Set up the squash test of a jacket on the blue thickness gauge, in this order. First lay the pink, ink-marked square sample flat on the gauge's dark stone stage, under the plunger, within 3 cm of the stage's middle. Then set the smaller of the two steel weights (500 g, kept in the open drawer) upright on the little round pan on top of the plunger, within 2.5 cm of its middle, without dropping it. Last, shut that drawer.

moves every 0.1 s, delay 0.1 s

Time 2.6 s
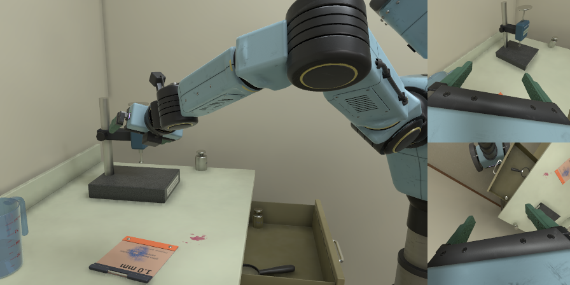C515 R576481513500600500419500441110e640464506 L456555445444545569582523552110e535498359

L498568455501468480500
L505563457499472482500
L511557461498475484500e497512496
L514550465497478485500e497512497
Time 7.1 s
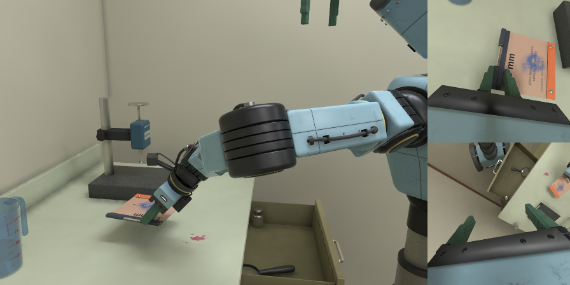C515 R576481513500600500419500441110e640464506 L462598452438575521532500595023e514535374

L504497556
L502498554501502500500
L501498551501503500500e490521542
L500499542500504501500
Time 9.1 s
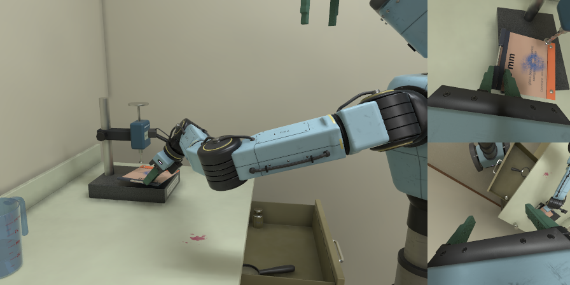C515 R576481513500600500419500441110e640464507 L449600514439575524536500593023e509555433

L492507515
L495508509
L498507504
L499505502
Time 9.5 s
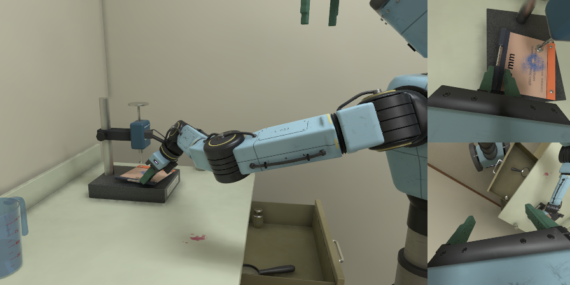C515 R576481513500600500419500441110e640464507 L446603520438575524536500593023e511556439

L500503501
hold
hold
L500501499
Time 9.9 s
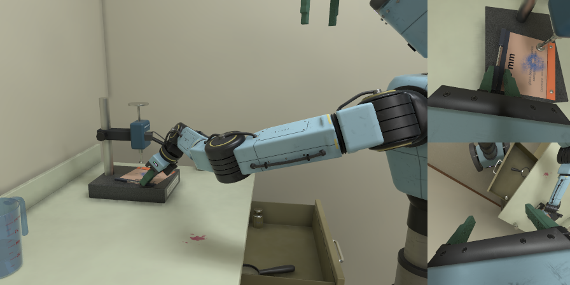C515 R576481513500600500419500441110e640464507 L446604521438575524536500593023e511556440

L500502499
L500503500
L500504500
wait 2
L500502500
L500501500500500499516
hold
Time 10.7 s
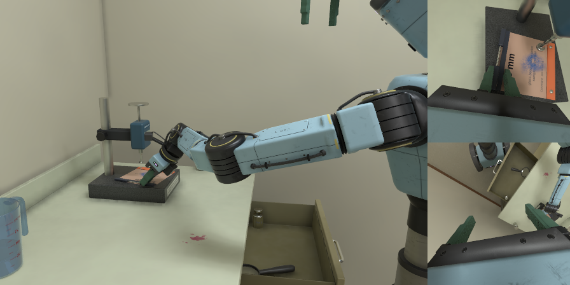C515 R576482513500600500419500441110e640464507 L446604521439575524536500593031e511556440

L500500500
L500500500
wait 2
L504494498
L510487496500501501500
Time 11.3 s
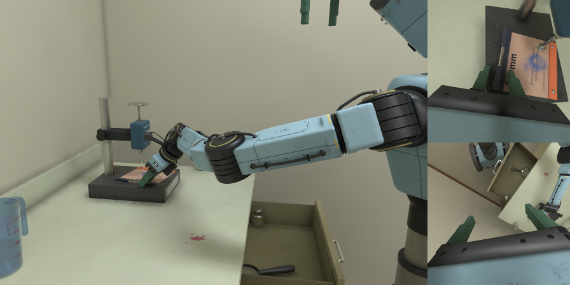C515 R576482513500600500419500441110e640464507 L446603520439575524536500593039e511556439

L519481495500503501500
L526479494500505501500
L535480494501509502500
L542483494502512504500
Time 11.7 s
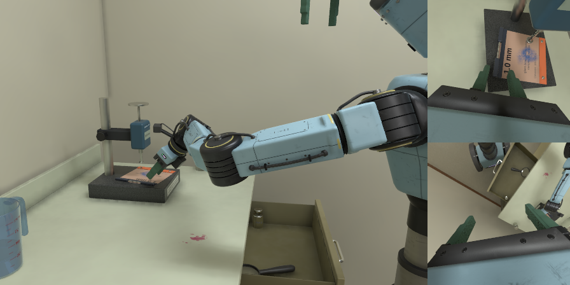C515 R576482513500600500419500441110e640464507 L457594518439574530544500590039e508555429

L548487496503515505500
L552491498504516506511
L554497499505517506500
L555501501506517506500
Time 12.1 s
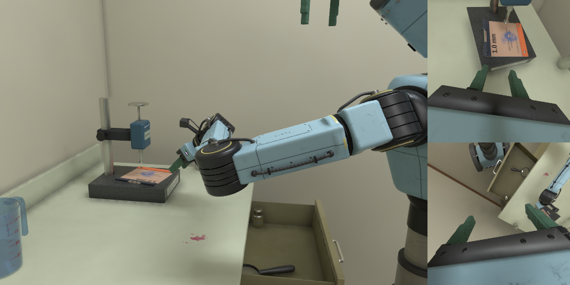C515 R576481513500600500419500441110e640464507 L479590517442566547563500578050e507556416

L555505502507516507500
L555508503507515507500
L555512503508515507500
L552514503509515507500
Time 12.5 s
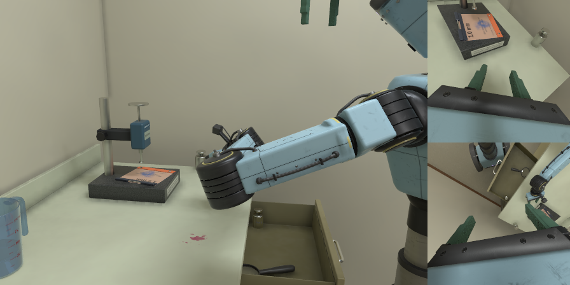C515 R576481513500600500419500441110e640464507 L502593518448554566579500562050e508560410

L552518502509516506500e507516491
L552519502509516505500e508517493
L551521501510515505500
L550523500510515504500
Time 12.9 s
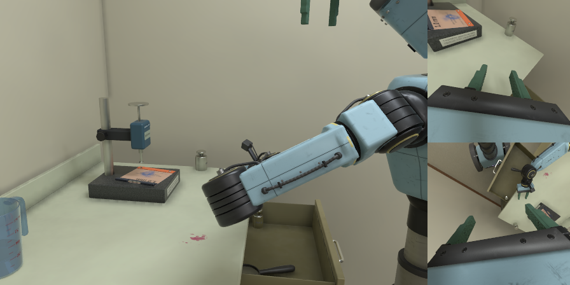C515 R576481513500600500419500441110e640464506 L524601518461540583591500542050e512568406

L549526498509516503500
L547527496508516503500
L545527495508516502500
L540525495507515502500
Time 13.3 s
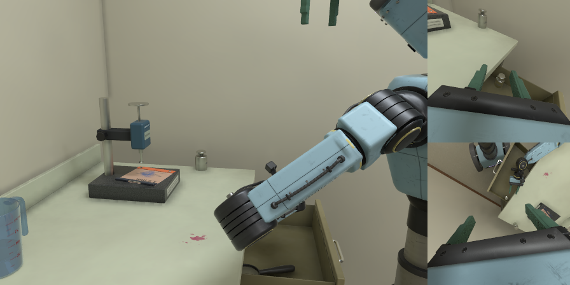C515 R576481513500600500419500441110e640464506 L545612517480527594598500520050e519578403

L533522495506513501500
L524516496504510501500
L513509498
L504503499501502500500
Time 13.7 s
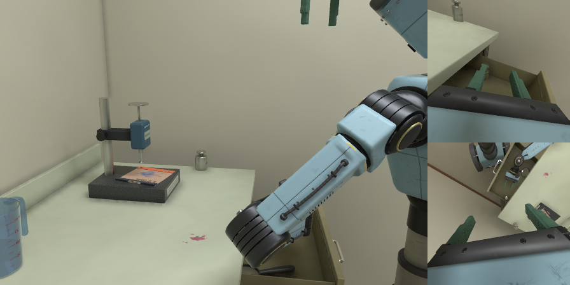C515 R576481513500600500419500441110e640464506 L556619515494521598600500506050e523583401

hold
L499500500
L499501501
L497507501
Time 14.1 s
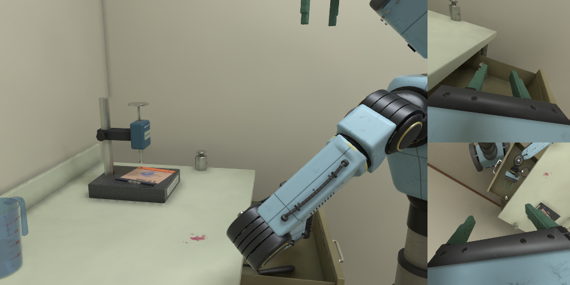C515 R576481513500600500419500441110e640464506 L556620515495521598600500505050e523583400

L493513501
L490520502
L488524503
L486528503
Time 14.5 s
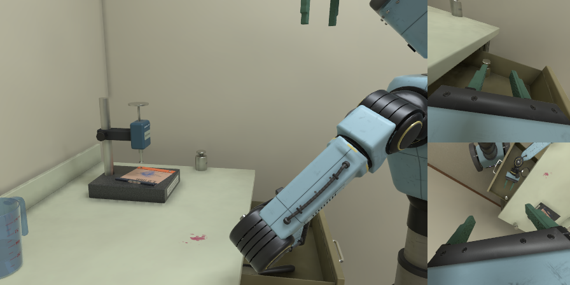C515 R576481513500600500419500441110e640464506 L552627516495521598600500505050e526586401

L485530503e507508506
L485529503
L487526503
L489522502
